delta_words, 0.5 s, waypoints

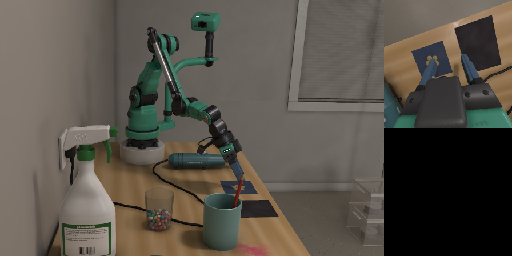R 145 430 1075, 47 88 -6, -4 -4 -100, 49. Camera 489, 1 27 96, 100 -4 0

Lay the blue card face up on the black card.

R left 14 down 13 away 43 tipaway 2 ccw 8 tipleft 8
